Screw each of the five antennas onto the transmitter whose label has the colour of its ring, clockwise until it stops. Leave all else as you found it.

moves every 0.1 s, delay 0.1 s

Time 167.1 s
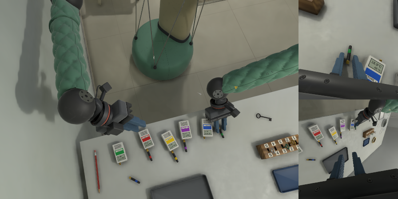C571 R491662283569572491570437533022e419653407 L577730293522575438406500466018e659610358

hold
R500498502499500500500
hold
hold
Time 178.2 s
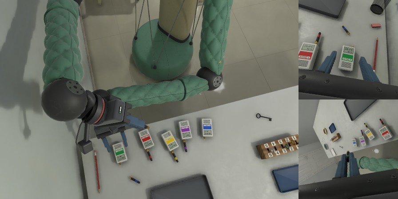C571 R492642280569571491429570503007e424642403 L466716272523570432405500468060e566713352

hold
hold
L500500500
L501503499
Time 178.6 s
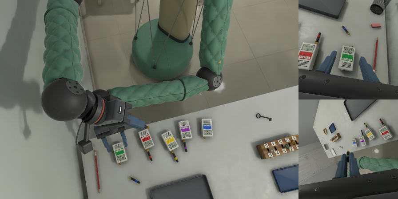C571 R492642280569571491429570504007e424642403 L465716272523570432405500468060e566713352

L502508497
L502511496
L501514495
L501515495
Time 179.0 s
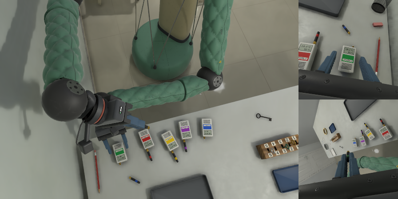C571 R492642280569571491429570504007e424642403 L466719270523570432405500468060e567714353

L502515497
L501513499
L501510500
L500506500
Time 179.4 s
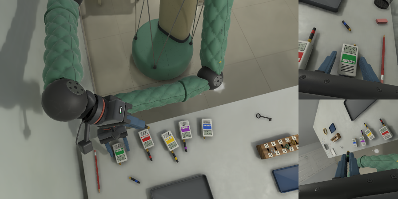C571 R492642280569571491429570504007e424642403 L467727268523570432405500468060e567715354

L500503500
L500501501
hold
L500498501500500500460
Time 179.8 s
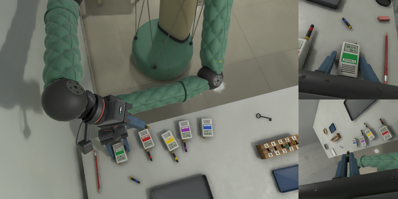C571 R492642280569571491429570504007e424642403 L467729268523570432405500468060e568716355

L500498501500500500460
L500498501500500500460
L500498501500500500460
L500498501500500500490
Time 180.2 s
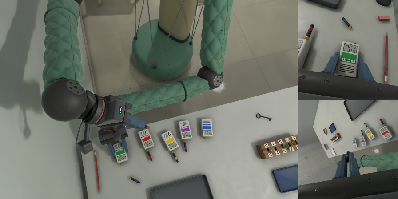C571 R492642280569571491429570504007e424642403 L467729268523570432405500468044e568716355

L500498501500500500490
L500498501500500500490
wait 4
L500492501
L501484501499500500500
L504475499496499501500
L508470496493498502500
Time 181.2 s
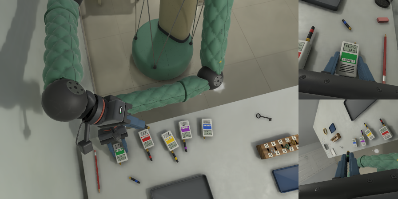C571 R492642280569571491429570504007e424642403 L467727268523570432405500468044e568715354

L514468492486497504500
L521469489479496506500e521499501
Re506492497 L527472486474496507500e529500504
L529474485471497507500e534499505
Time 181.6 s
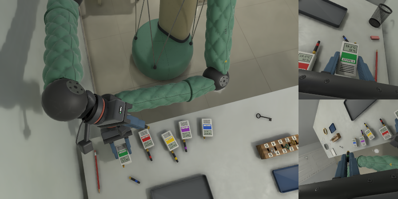C571 R492642280569571491429570503007e424642403 L473714264522556421407488465044e575713353

L529474487470500507500
L528472490469502507500
L526470493470504506500
L523470496472506504500
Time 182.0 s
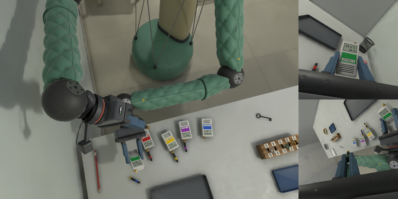C571 R492642280569571491429570504007e424641403 L485703258519520404410464475044e592711355

L521470498473508502500
L519469500473510501500
L516471503475512500500
L514472505477513498500
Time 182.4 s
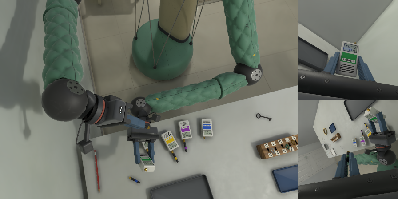C571 R492642280569571491429570504007e424641403 L495691256507481402411455502044e608705355

L511473507478515495500
L509477509480516493500
R499501502 L507480511482517491500e530465493
R498505502 L506483511484517489500
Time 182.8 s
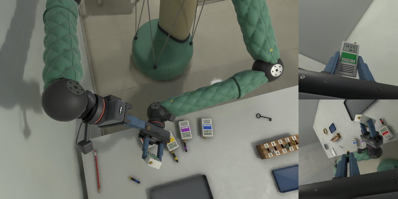C571 R492642280569571491429570504007e423641403 L500681259485452414412466534044e624693355

R497510501 L505487512486517487500
R497515501 L504491512488517485500
R496521501 L503494513490517483500
R494524500 L503498513491516482500
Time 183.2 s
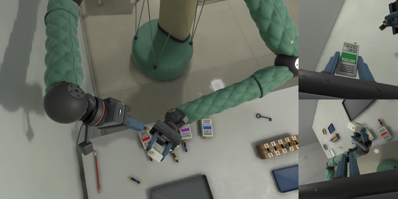C571 R491647280569571491429570504007e423644403 L502676264455441433421492560044e637675352

R494526500 L504502512493515480500
R495527500 L505505511494514478500
R496524500 L506508511495512477500
R498521500 L507511510496510476500
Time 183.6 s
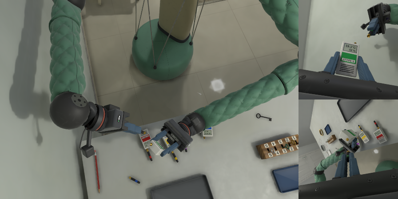C571 R489659279569571491429570503007e423650405 L503678269425453453439521576044e647655352

R501517500 L508512509498508478500
R503513500 L508510507498507480500
R505508501e512496495 L506507506498505485500
R505505502 L503503504499503491500
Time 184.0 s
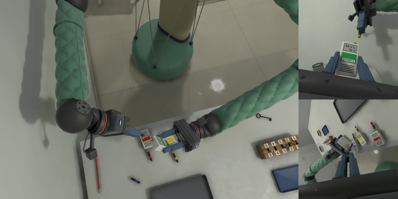C571 R489667278569571491429570504007e425654405 L507683272409479465459541582044e654640353

R503502501 L501500502
R502501501
L500498502500500500500
hold
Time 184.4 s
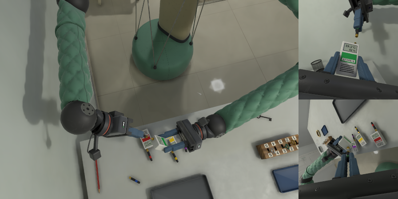C571 R491670278569571491429570504007e425655405 L508685272406486467465544583044e655637354

hold
hold
R501498502
hold
R501499502
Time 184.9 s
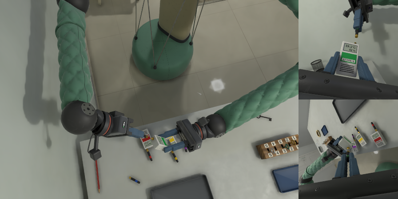C571 R491669278569571491429570504007e425655405 L507685273406486468465544583044e655637354

R501499502
R503501501
R505502501
R505503501
